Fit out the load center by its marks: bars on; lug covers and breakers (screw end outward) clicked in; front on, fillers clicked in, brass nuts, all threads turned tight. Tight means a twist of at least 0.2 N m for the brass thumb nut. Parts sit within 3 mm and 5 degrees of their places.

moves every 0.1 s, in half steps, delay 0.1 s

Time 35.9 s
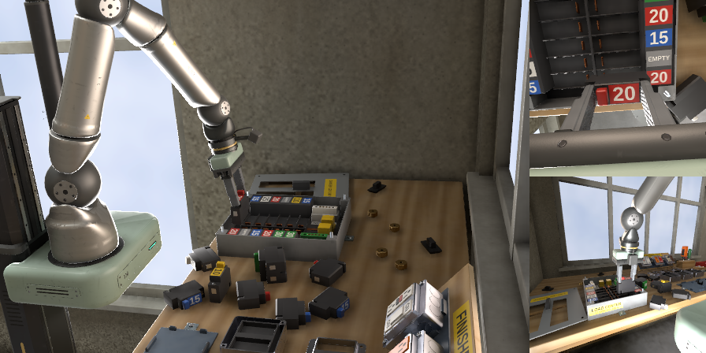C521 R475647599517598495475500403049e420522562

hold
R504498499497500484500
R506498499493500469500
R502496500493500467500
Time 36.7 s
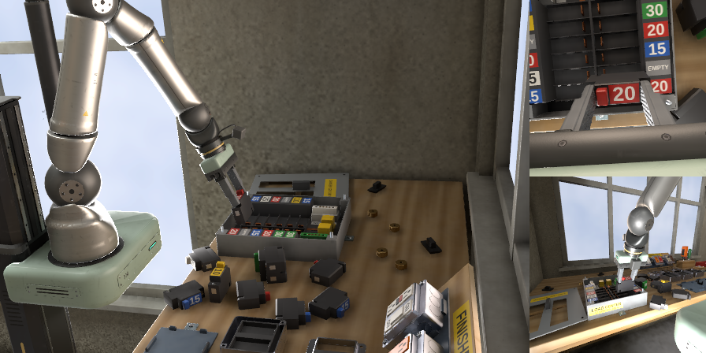C521 R476647599539591490475501403049e414521566

hold
R500502500
R498518500
R498536500498500498500
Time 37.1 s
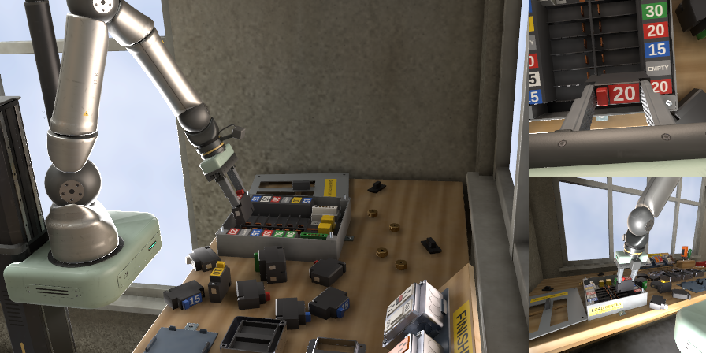C521 R476648599540591490475501403049e415521566

R500540500
R500536498
R498532500
R500526500500500500510
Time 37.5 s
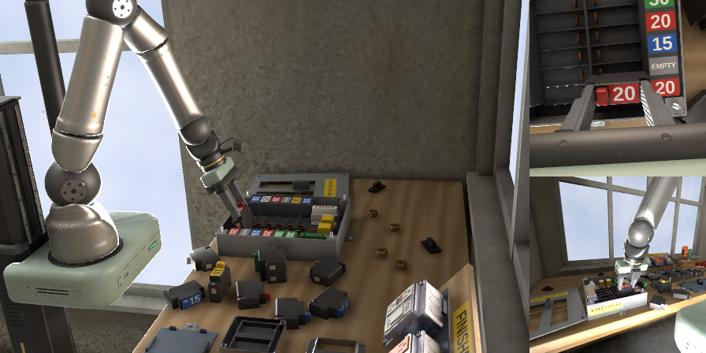C521 R476656599540591489475500403049e423524570

R500514500500498500508
R500506498501500504500
R500502498504502520500e515502474
R502502498508500535500
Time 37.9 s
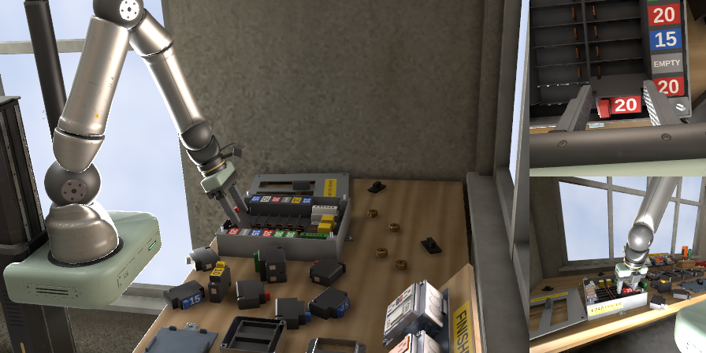C521 R475659599537592490475499403057e426525572

R502504498511500543500
R498508498513500548500
R498510500511500543460
R500508500505500523460
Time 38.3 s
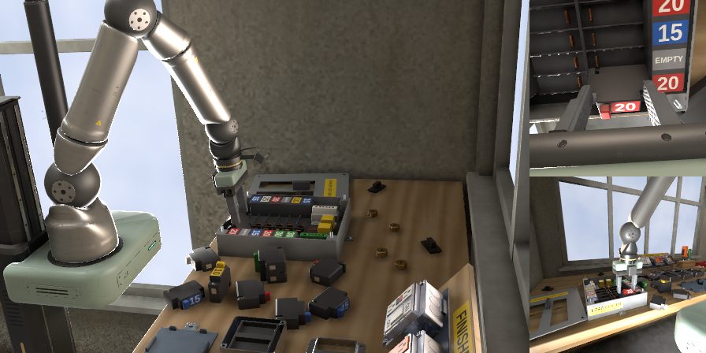C521 R475659599506600499475500403057e435528559

R498506500499500506460
R498504500500500500490
R498508500500500502490
R498516500500500502490
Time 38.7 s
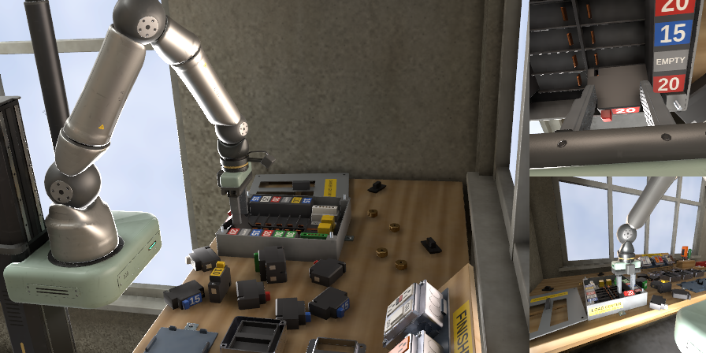C521 R475659599501600500475500403049e439530555

R498526500
R498534500
R498538500
R498540500
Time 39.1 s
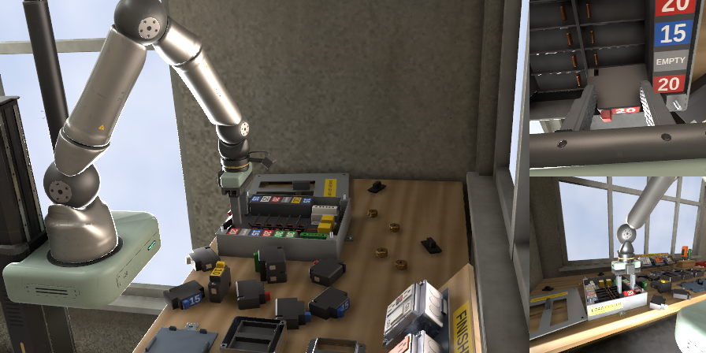C521 R475659599500600500476500403049e440531554

R498534500
R502502502500500500500
hold
hold
hold
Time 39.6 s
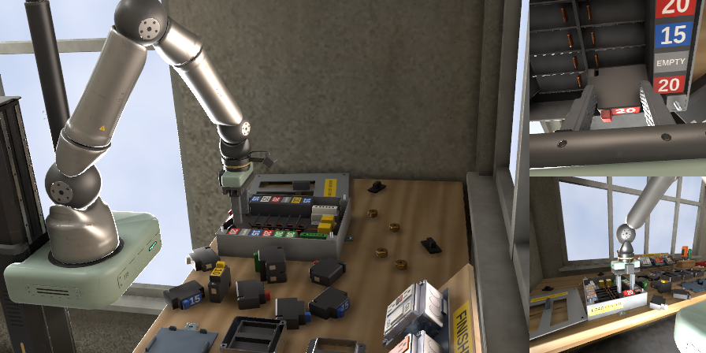C521 R475659599499600500475500403049e440531554

hold
R500500500
R500498500
hold
R498496500
hold
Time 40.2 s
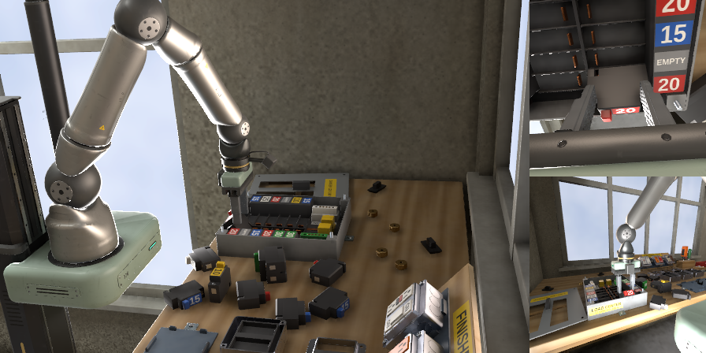C521 R475659599499600500476500403049e440530554

hold
hold
R500496498
R500494498
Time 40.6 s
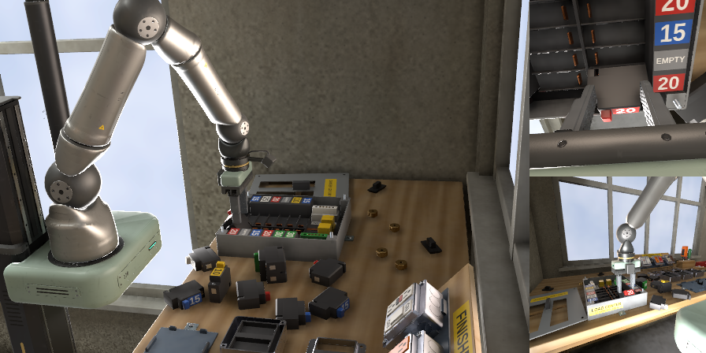C521 R475659599499600500476500403049e439530554

R500496500
hold
hold
R500488500
R500476500
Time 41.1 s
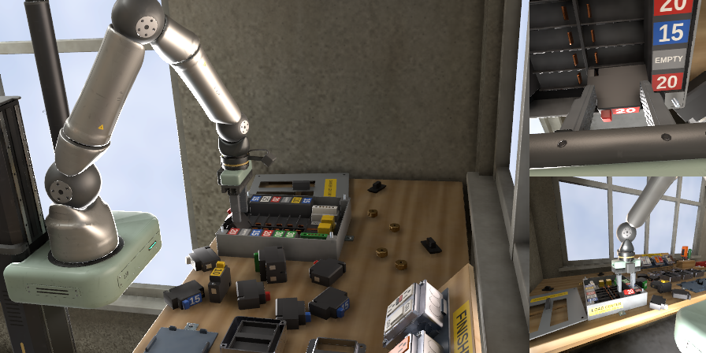C521 R475658599499600500476500403049e439530554

R498482500
R500494500
hold
hold
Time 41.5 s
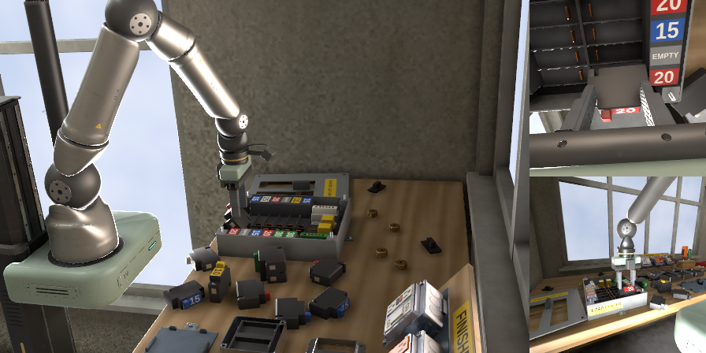C521 R475655599499600500476500403049e436528553

R504502499505500521500
R510504498511502543500
R518506496516502556500
R514504497517500560500
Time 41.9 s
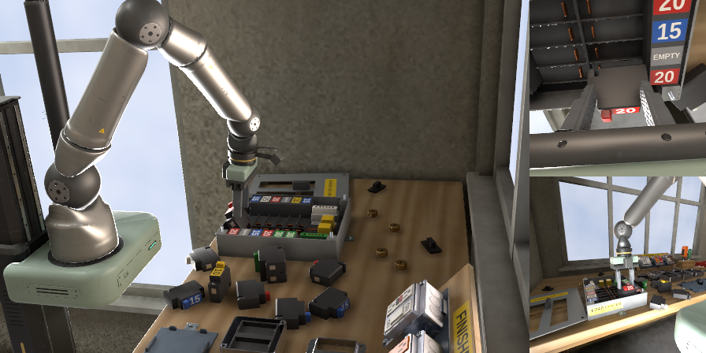C521 R476655599484599504475500403049e444534547

R512504497514500554500
R508504498511500543500
R504504499505500523500
R502502500502500508500
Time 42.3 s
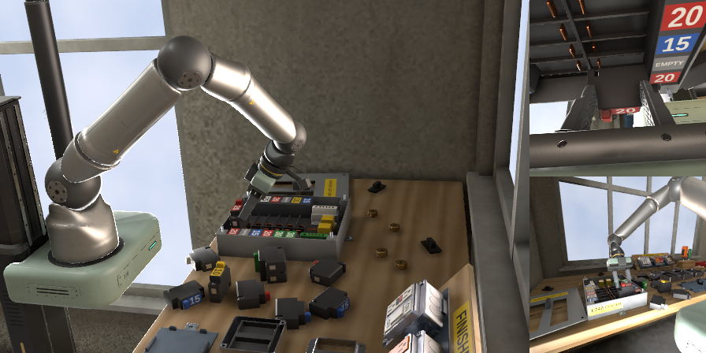C521 R479656598446583514475500403049e462552537

hold
hold
R502512500
R502522500
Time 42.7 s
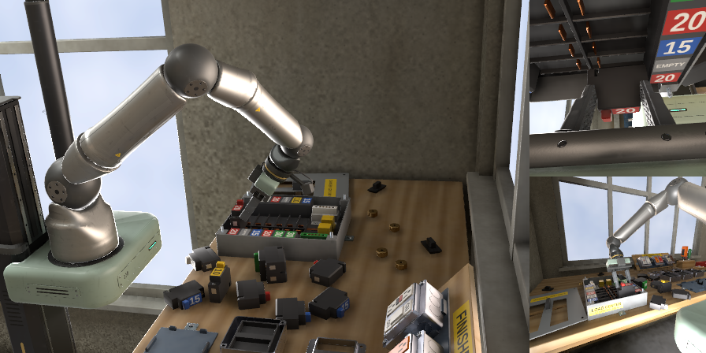C521 R479656598444581515475500403049e463554536

R502524500
R500520500
R500512500
hold
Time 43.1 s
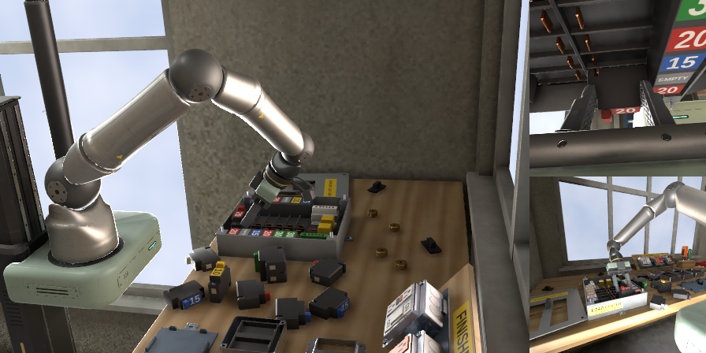C521 R479661598444581514475500403049e466556536

hold
R500500500500500498510
R500500500500500498508
R500500500500500500500
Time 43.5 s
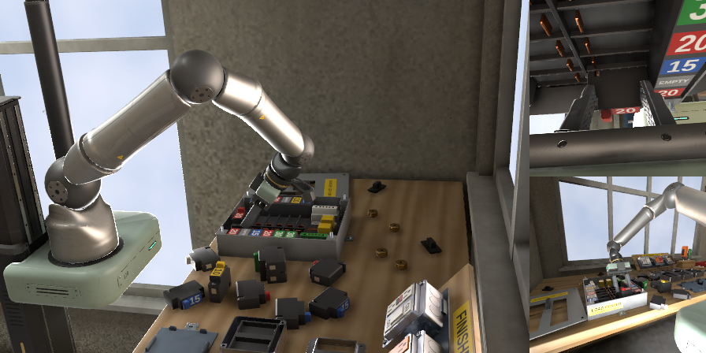C521 R479661598444581514475500403059e466557537

hold
R498500500499500496500
R494496501495500479500
R488492503489500459500
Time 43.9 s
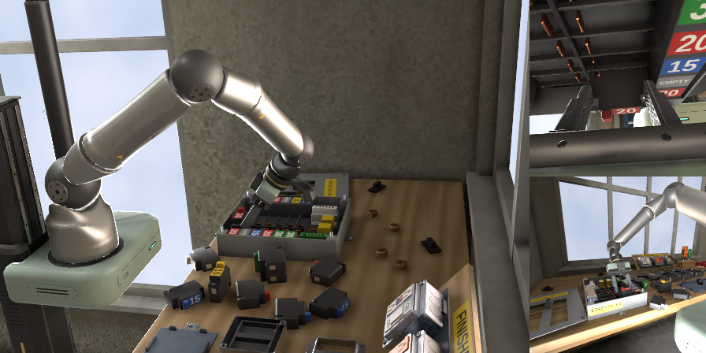C521 R479661598445582514475500403057e465556537

R484490503486500446500
R484494503485500442500
R484500503484500446500
R486504503486500456460
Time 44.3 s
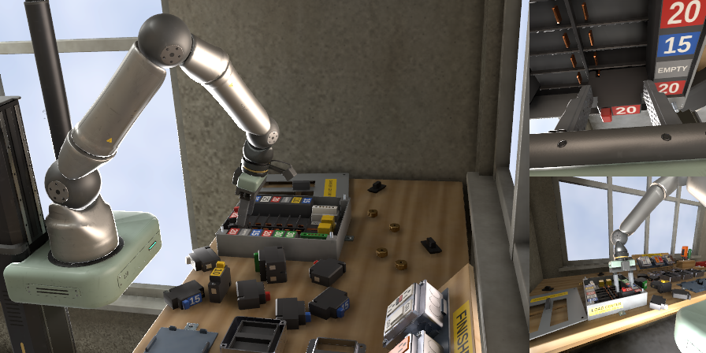C521 R477659599479598506475500403057e449538545

R490504502492500473460
R494504501498500490460
R498504500500500500490
R498504500500500502490
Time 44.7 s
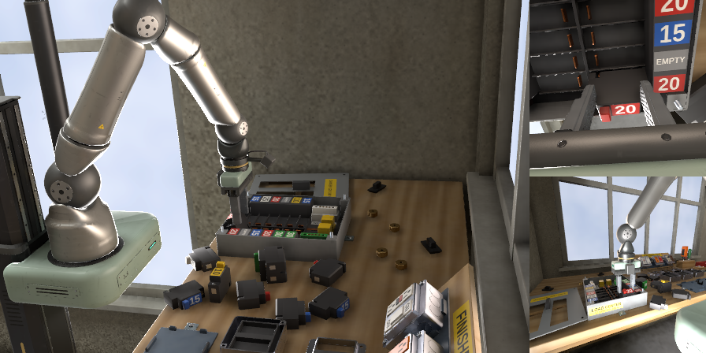C521 R475659599501600500474500403049e439530555

R498504500500500502490
hold
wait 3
R504496499503500514500
R509490496508500529500
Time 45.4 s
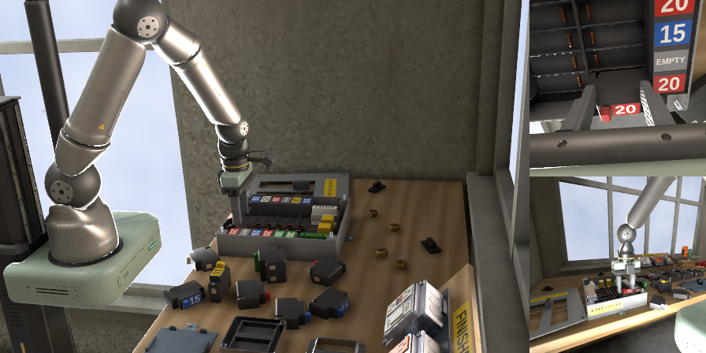C521 R475659599501600500474500403049e439530555

R515492495512500536500
R514496497511500539500
R512504499509500533500
R508510498507500523500
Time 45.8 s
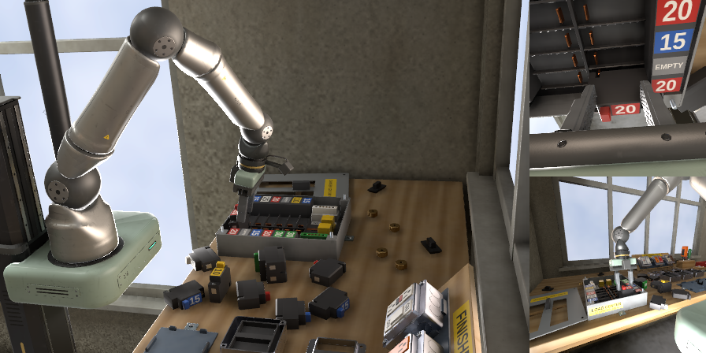C521 R478658598475597506475500403049e450539544

R503512497503500512500
R502512500
R500508500
hold
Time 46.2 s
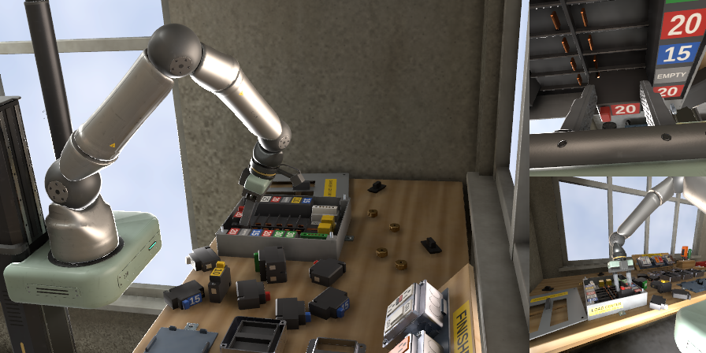C521 R479660598465593509475500403049e456545541

hold
R500502500500500500510
R500500500500500500508
hold
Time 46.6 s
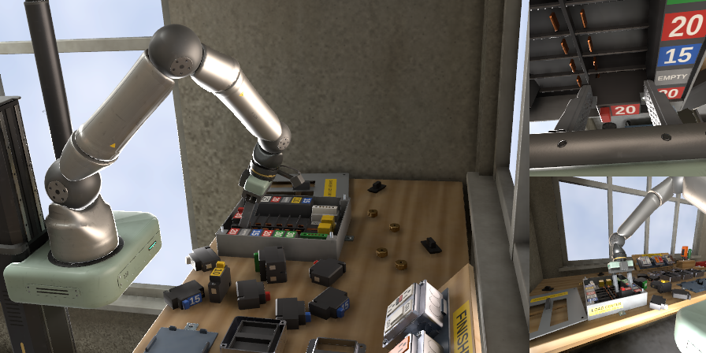C521 R479661598465593509475500403058e457545541

hold
hold
R500494500
R498488500500500498500
R494490501497500486500
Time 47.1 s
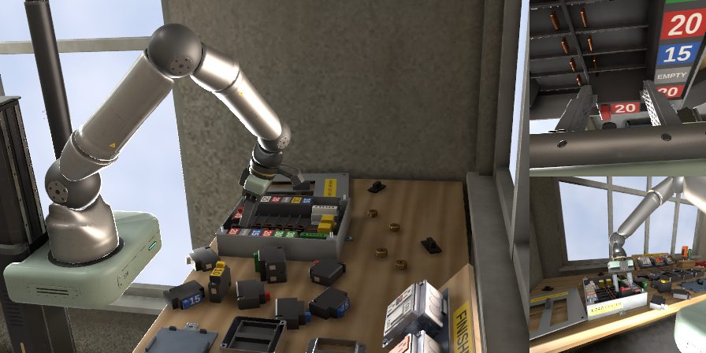C521 R479659598465593509475500403057e456545541

R491494504494500475500
R489494505491500469500
R488496503491500469500
R488500503491500469500
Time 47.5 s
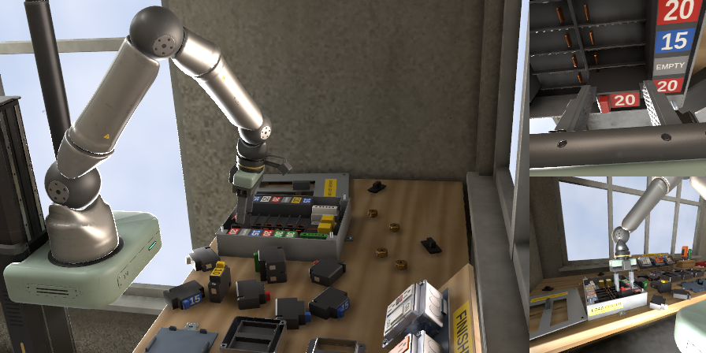C521 R477658599481598505475500403057e448537546

R490502502492500471500
R495506503496500482500
R498510500
R500508498
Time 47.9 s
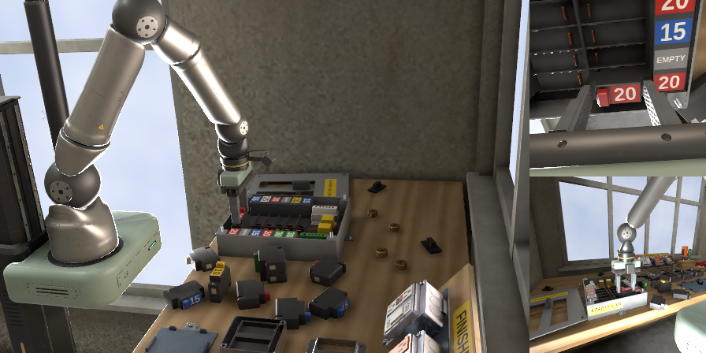C521 R475659599500600500475500403057e439530554

hold
hold
R500500500500500500460
R500500500500500500460
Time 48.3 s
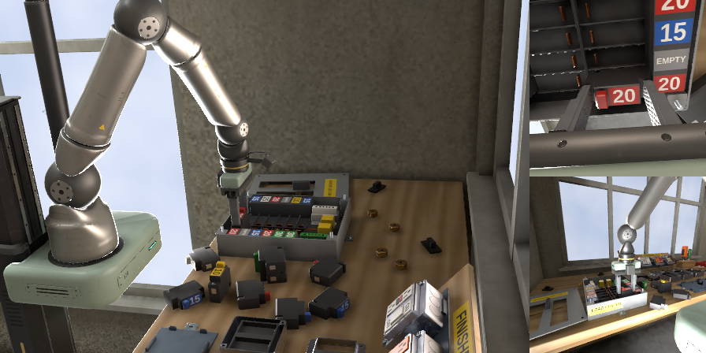C521 R475660599500600500475500403057e439530555

R500500500500500500460
R500500500500500500490
R500500500500500500490
R500500500500500500490
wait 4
R500510500
R500518500
R500524500
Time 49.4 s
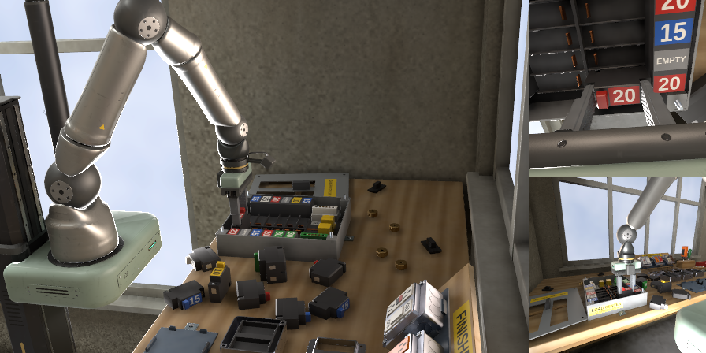C521 R475660599500600500475500403049e440530555

R500532500
hold
R500530500
R500520500
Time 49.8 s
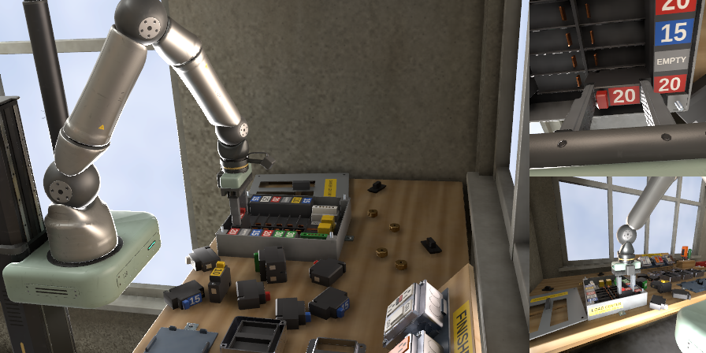C521 R475660599500600500475500403049e440531555

R500506500
R500500500
R500494500
hold
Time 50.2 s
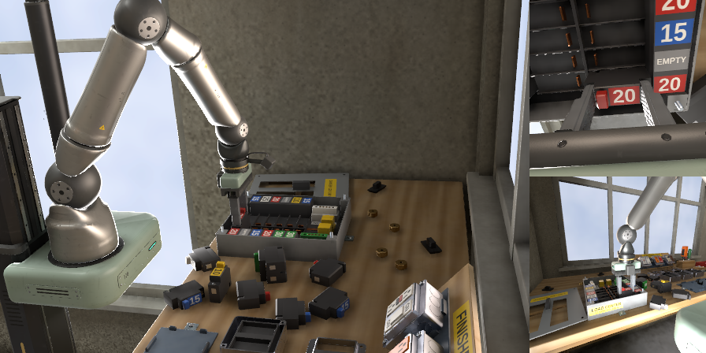C521 R475660599500600500475500403049e439531555

R500492500
hold
hold
R500492500500500500510
R500492500500500500508
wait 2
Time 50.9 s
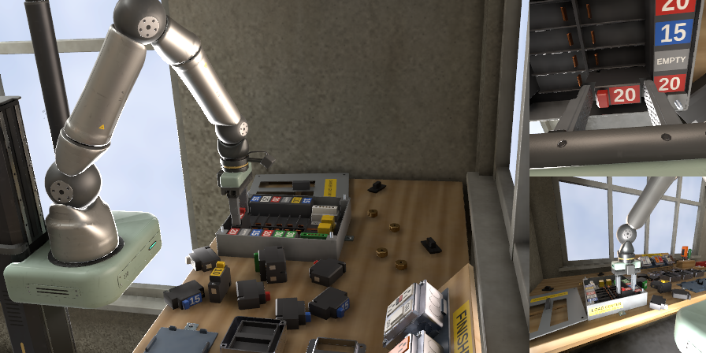C521 R475659599501600500475500403057e439530555

R500488500
R500460498500504500500
R498448482500524498507
R493458459500558500500
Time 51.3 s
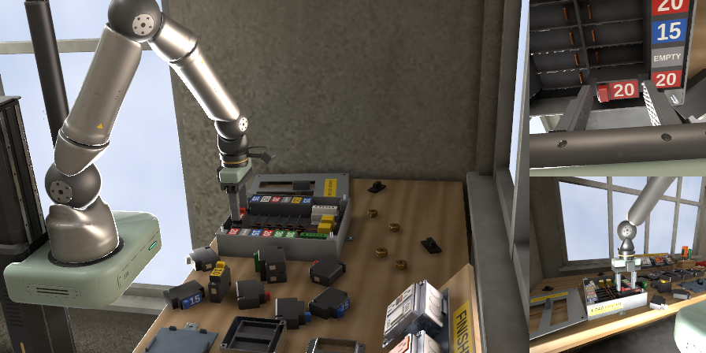C521 R475655599501600500474500404057e435528554

R490474443500584502500
R490486437500594500500
R490494435500594500500
R490498435500596500500
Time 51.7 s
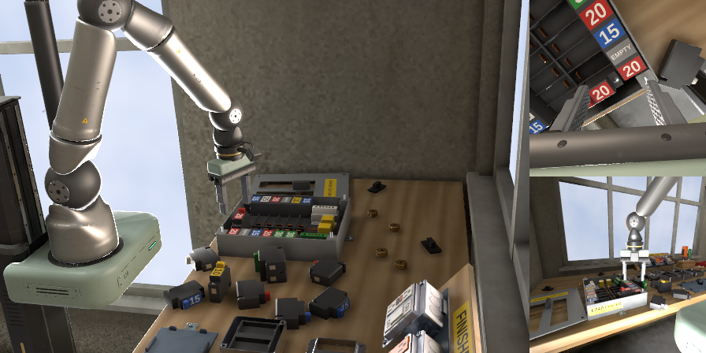C521 R474648589501600500432500427064e422522554

R490500435500596500500
R490502435500596500500
R490504435500596500500
R490506435500596502500
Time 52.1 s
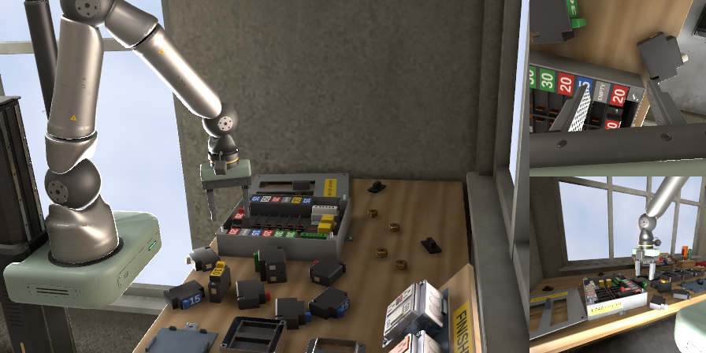C521 R471648575501600500400501492064e415520554

R490506435500596502500
R490508435500594500500
R490510435498594500500
R490510435500596500500
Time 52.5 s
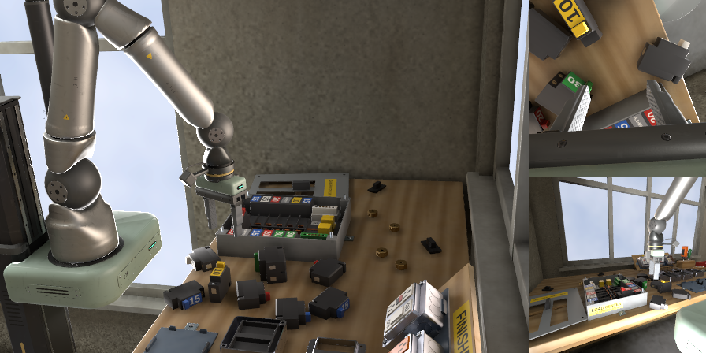C521 R469649558500600500428500569064e413520552

R490512437500596500500
R490514437500594500500
R492516444500582500500
R493516457498562502500
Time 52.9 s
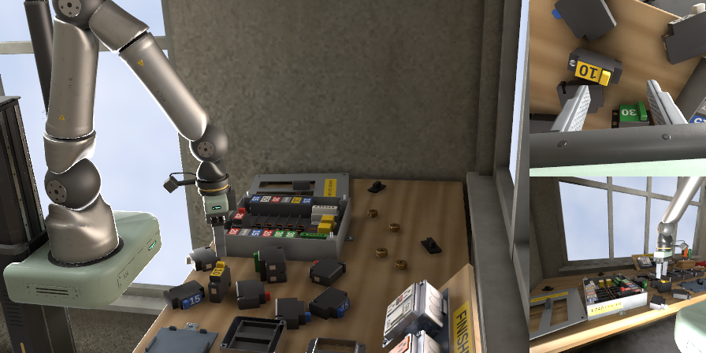C521 R467652544500600500493500600064e414520550

R496512474498538500500
R500506490500516500500
R498500498500504500500
hold
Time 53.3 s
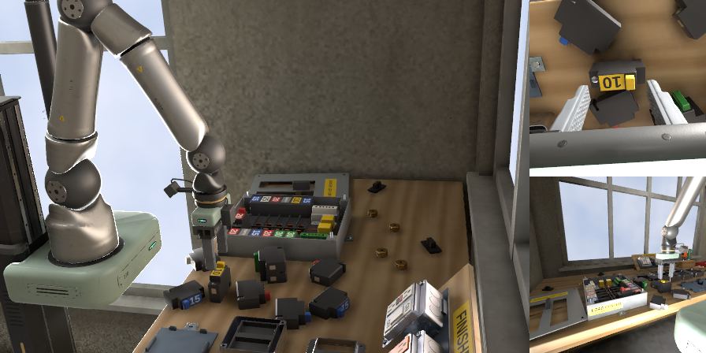C521 R466655538499600500525500597064e416521548

hold
R502522500
R502542500
R502542500
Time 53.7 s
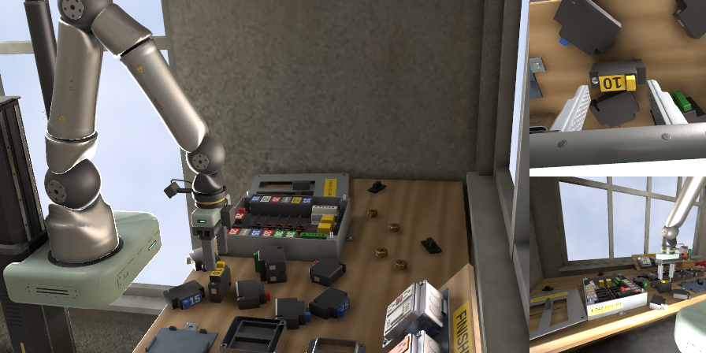C521 R466655538500600500526500597064e418521547

R498530500500498498500
R498516500
R500506500500500500500
hold
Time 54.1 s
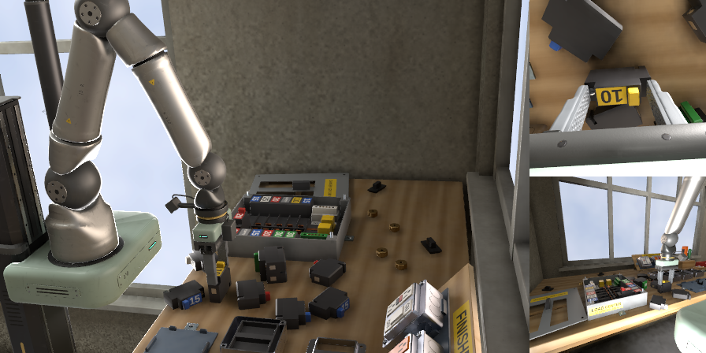C521 R466663538500600500525500597064e425524545

R500500500500500500460
R500498500500500500460
R500498500500500500460
R500500500500500500490
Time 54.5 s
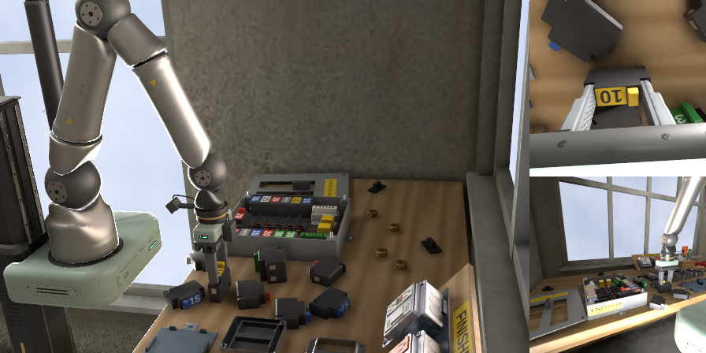C521 R466663538500600500525500597049e425524545

R500500500500500500490
R500500500500500500490
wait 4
R503468503500496500500
R506436511500488500500
R516424533500462500500
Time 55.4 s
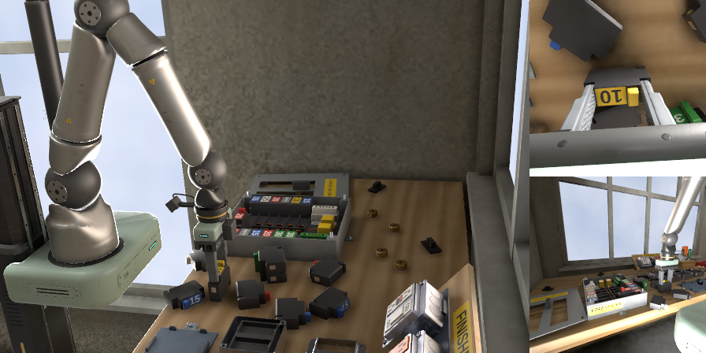C521 R466661538500600500524500597049e422523546

R530426555500434500500
R540440569500416500500
R544458578500406500500
R546476580500402500500
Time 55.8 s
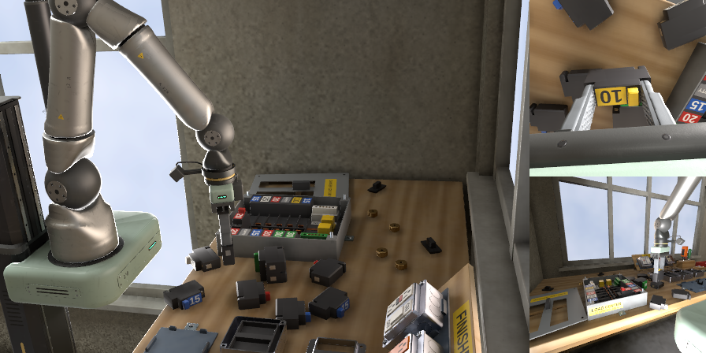C521 R472645549500600500479500598049e411519552

R546484580500402500500
R546490580502402500500
R547496582502402500500
R544500580500402500500
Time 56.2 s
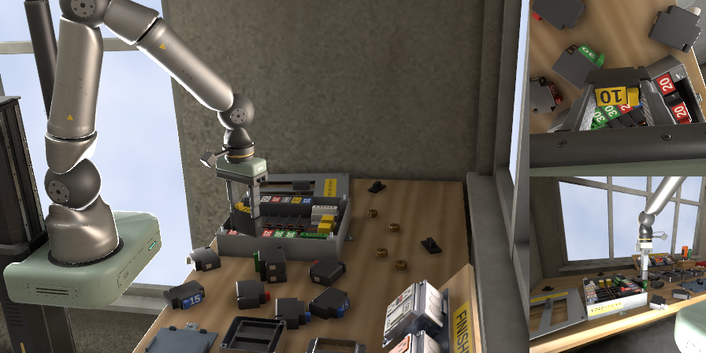C521 R482641567500600500417500556049e417521553

R544502580500402500500
R544506580500402500500
R546508580502402500500
R544510580502404500500
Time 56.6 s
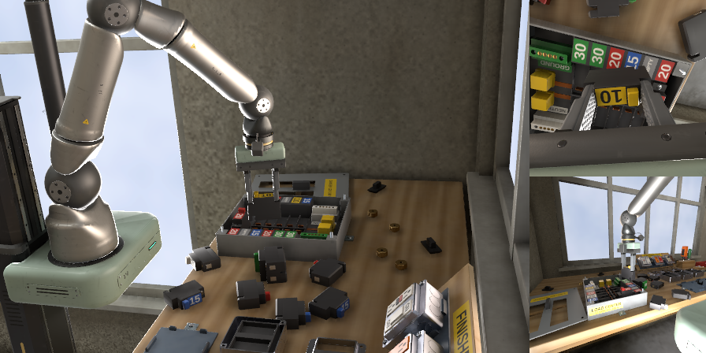C521 R492641585500600499401500483049e430525553

R544512578500404498500
R543516576500406498500
R541518573502410500500
R533518558502428500500
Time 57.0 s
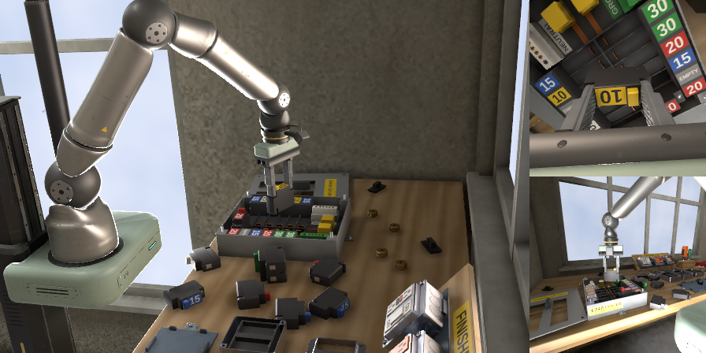C521 R502644602500600499439499421049e445534554

R523518540500450500500
R511510520500476500500
hold
hold
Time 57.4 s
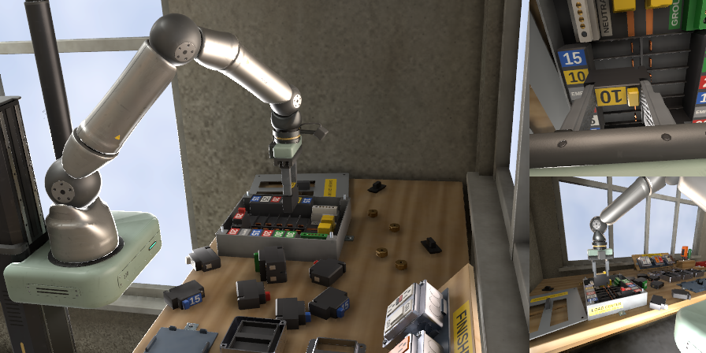C521 R507648612499600500475500403049e455542555

R500500500500500500500
R500504500
R500520498
R502538498
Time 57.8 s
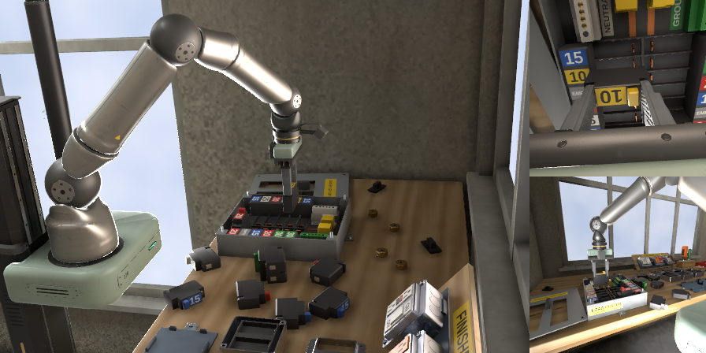C521 R507648612500600500475500403049e455542555

R502544500
R500540498
R498532500
R498530500
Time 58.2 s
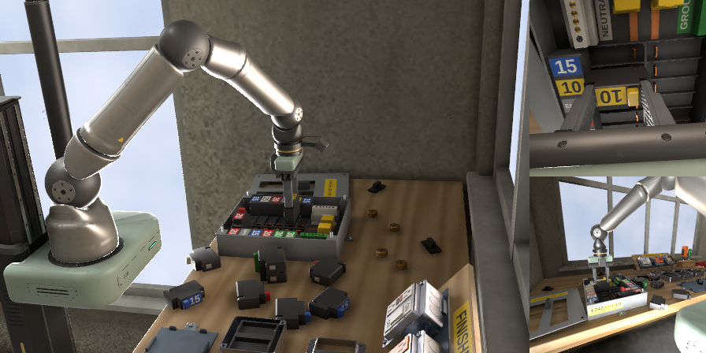C521 R507657612500600500475500403049e459545556

R500528500
R500532500
R500534500
R500532500
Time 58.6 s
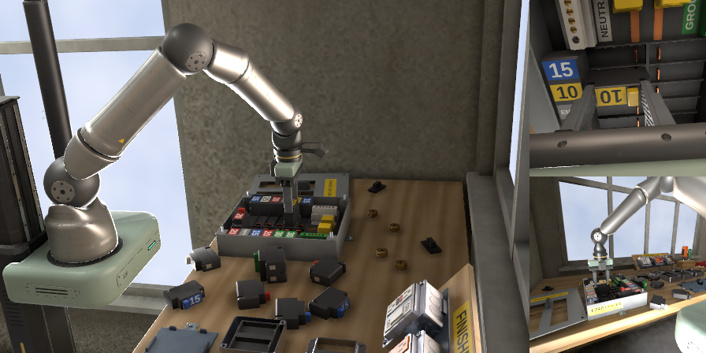C521 R507660612500600500475500403049e461547557

R500520500
R500508500
R500500500
R500496500
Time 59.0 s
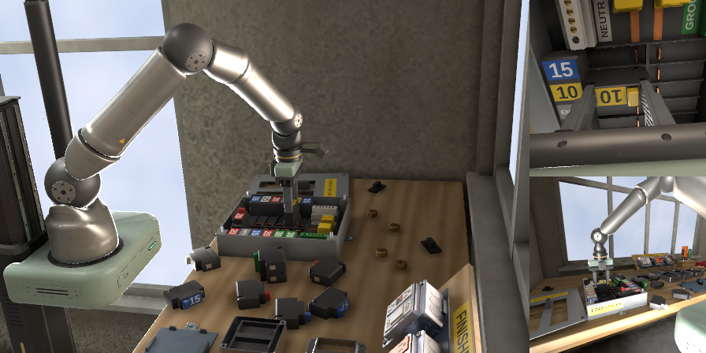C521 R507660612500600500475500403049e460547557

R500494500
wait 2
R500494500500500500510
R500494500500500500508
hold
